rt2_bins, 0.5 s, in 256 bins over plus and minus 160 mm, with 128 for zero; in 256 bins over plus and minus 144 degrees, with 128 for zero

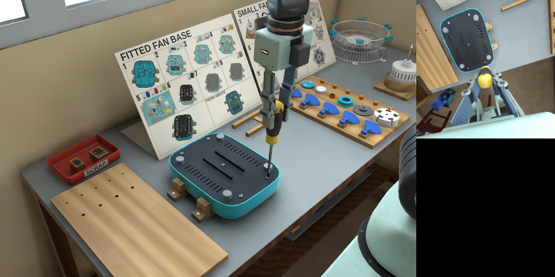R 369 -128 1018, 0 0 -100, -11 -99 0, 31. Base. Camera -25 461 1469, 57 -57 -59, -71 -70 -1

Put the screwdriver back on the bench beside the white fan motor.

0 128 128 140 128 128 133 214 128 128 128
